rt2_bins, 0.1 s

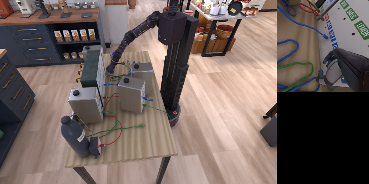R 579 -153 923, 8 -19 -98, 91 42 0, 12, tips 14 22 91, 14 56 91, 6 37 63, -8 34 56, -18 33 50. Base. Camera 940 941 1830, -36 -60 -71, -85 52 0

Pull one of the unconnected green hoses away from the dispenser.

0 130 128 123 128 128 124 218 128 128 128 128 128 128 128 128 128 128 128 128 128 128 128 128 128 128
